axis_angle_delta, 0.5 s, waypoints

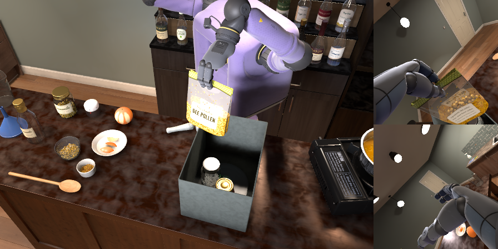R 369 -114 510, 36 93 10, 93 -36 -5, 83, tips 17 -11 104, 26 92 107, 7 92 107. L 513 479 434, 16 7 -98, -83 -53 -17, 0, tips 20 -29 108, 26 -45 109, 7 -45 109. Camera 891 1082 988, -32 -63 -71, -88 48 -3

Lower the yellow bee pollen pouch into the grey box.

right position: 0.0 0.1 0.0; rotation: 0.68 -0.71 -0.15 0.1
left position: -8.7 1.4 -7.2; rotation: -0.38 0.70 0.60 8.9; thumb: -0.2 -2.2 -0.7; index: 0.0 1.3 -0.6; middle: 0.0 0.8 -0.4
